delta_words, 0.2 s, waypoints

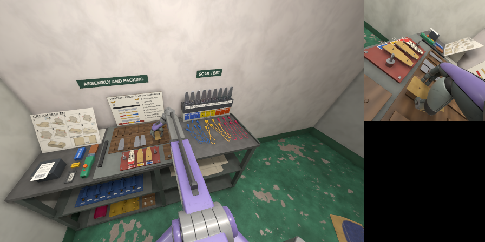R -199 742 734, -1 100 -6, -96 -3 -27, 39, tips 15 21 122, 24 74 122, 6 75 123, -8 30 74, -18 32 67. Base. Camera 1618, 0 62 78, 100 0 0

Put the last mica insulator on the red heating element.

R left 24 up 17 near 29 tipaway 0 close 15t500504500i500498500m500499499r500500499l501500500 B500500500
